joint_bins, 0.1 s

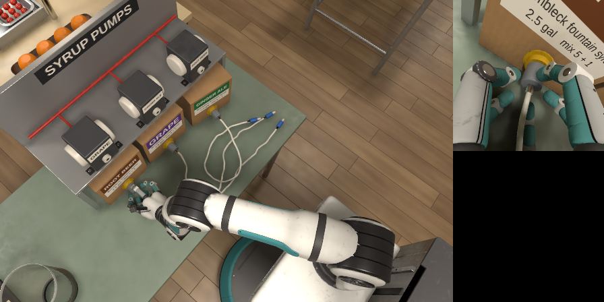R joints -23 90 85 25 -58 106, 675 168 43, 88 -1 -47, -15 -95 -27, 44, tips 0 -30 147, 29 -9 147, 17 25 147, -17 24 146, -29 -9 147. Torso joints 954. Base. Camera 245 256 1321, 21 -31 -93, -77 -64 4

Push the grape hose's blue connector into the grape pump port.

127 123 137 129 125 130 58 128 128 128 128 128 128 128 128 128 128 128 128 128 128 128 128 128 128 128
